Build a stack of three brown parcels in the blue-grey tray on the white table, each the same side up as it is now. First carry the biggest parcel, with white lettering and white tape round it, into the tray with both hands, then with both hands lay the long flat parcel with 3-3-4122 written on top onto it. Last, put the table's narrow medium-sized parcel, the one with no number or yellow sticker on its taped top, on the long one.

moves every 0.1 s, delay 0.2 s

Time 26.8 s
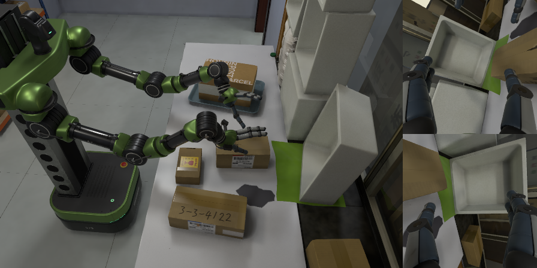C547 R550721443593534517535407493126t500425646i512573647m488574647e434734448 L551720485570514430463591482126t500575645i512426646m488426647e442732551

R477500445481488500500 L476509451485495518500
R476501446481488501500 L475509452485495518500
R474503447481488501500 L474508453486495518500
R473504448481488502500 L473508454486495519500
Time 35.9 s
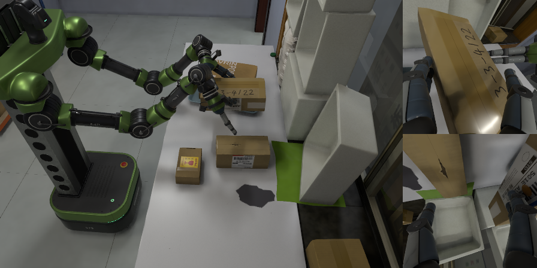C547 R533718481560579514499483599126t500425646i512575647m488575646e434727479 L526708525562545436444469424126t500575645i512426647m488426647e436745574

R502493581m500527483 L500494561499503500500i500520506
R500493580 L499494561
R498494578i500515492 L498496559
R496496574m500526483 L496497556m500526506
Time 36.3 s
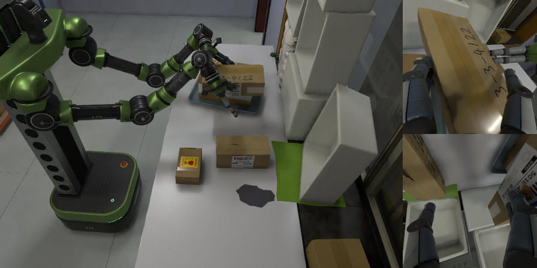C547 R535716505560579515498483598126t500425646i512575646m488575646e433720492 L527706548563545437445469423126t500575645i512426647m488425646e436743587

R495498570501499499500 L496499551498505501500
R494500563m500526484 L495501545
R493502558i500515492 L495504540
R492506551502499499500 L495508533498505500500
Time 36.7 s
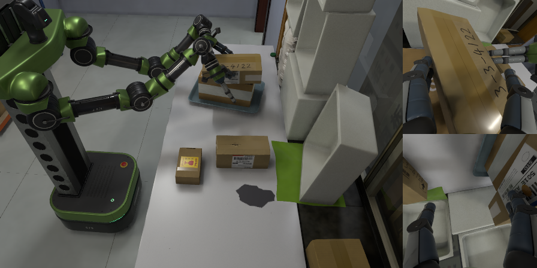C547 R535716527560579515498483599126t500425646i512575647m488575645e431711504 L527706570563545437445469423126t500575645i512426647m488425646e436740599

R492509544i500514492m500525485 L495511526
R493512534 L496514517i500521505m500527506
R494514527501499500500 L496516509499505500500
R495514519i500515493 L497516501
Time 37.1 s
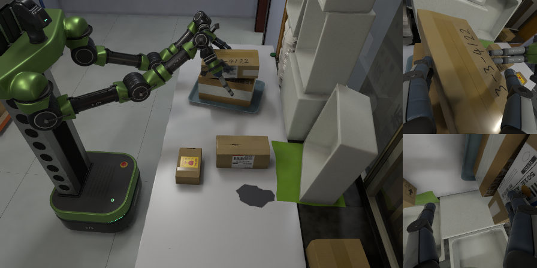C547 R533719541560578515499483598126t500425646i512574646m488574646e428704511 L526709584562545436444468423126t500575645i512426647m488425646e434738607

R495511514 L498513496m500526506
R495506510501499499500 L498508492
hold
L498501490i500520506
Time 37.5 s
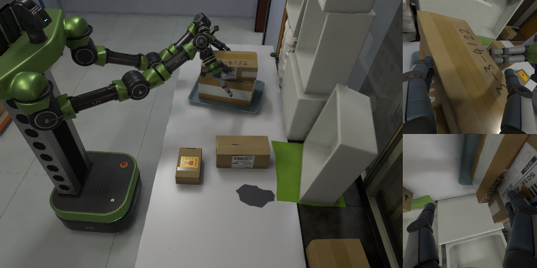C547 R533723545560579514499483599126t500425646i512574646m488574646e427703513 L526714588562545436444469424126t500575645i512426646m488426646e433739609

Lm500526507
hold
Rm500525485
R496500506 L499500491
R496501503i500515493 L499500495
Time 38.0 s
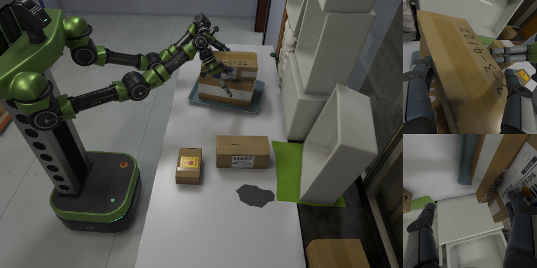C547 R533724545561578515499482598126t500425646i512574646m488575646e427704513 L525714588562545436444469424126t500575645i512425646m488426646e432740609

R496501498m500524486 L500499499
R496501493 L500499505
R495499488m500521488 L501497509
R496494484i500508496m500517490 L501493512i500514504m500519504
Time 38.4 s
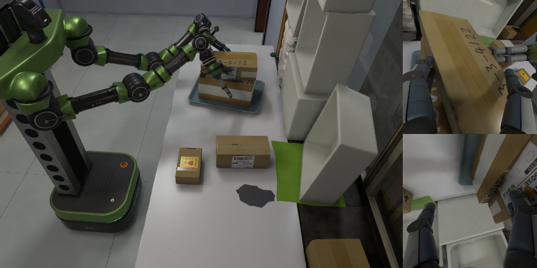C547 R533724544560578515499482598126t500425646i512577646m488578645e427706513 L526715589562545435443469424126t500575645i512428647m488428648e432739610

R496487484i500503498m500513492 L500486513i500508502m500513502
R496478486i500492504m500507495 L499478511i500502501m500506501
R496470490i500488505m500502498 L499471508i500490497m500499500
R497463493i500489505m500485509 L499465505i500485495m500486497
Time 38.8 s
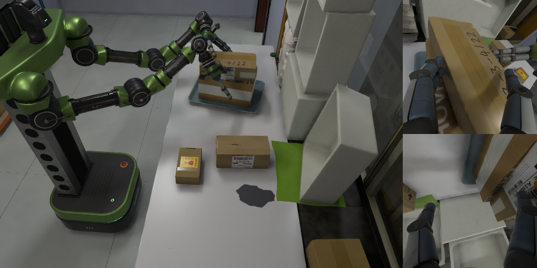C547 R532723539560578516498482598126t500425646i512586641m488594636e427711511 L527712593560544433441468426114t500575645i512443652m488446652e433735612

R499465489m500481510 L501462500i500486495m500482495
R506478474501500501500m500483509 L505460491501499500500i500491497m500484495
R513494457502499502500 L511462479502498501500
R518506442503499502500 L515465465503497501500
